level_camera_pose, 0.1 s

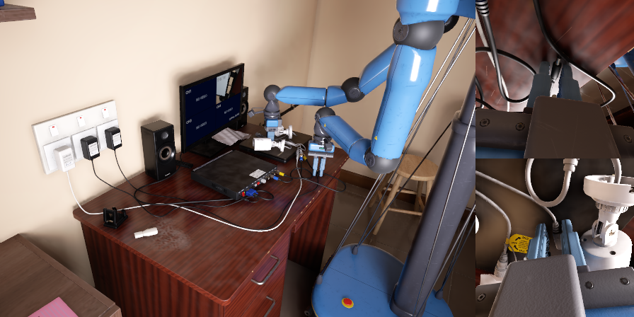R 165 670 1403, 2 100 0, 3 0 -100, 19. L 339 694 1190, -2 99 -16, 99 0 -16, 15. Base. Camera 708, 2 48 88, 100 -3 0
R541668601502600500503500400019 L585673547498599484599500484015 B500500500

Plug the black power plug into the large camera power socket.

R541668601502600500503500400000 L585674547498599484599500484000
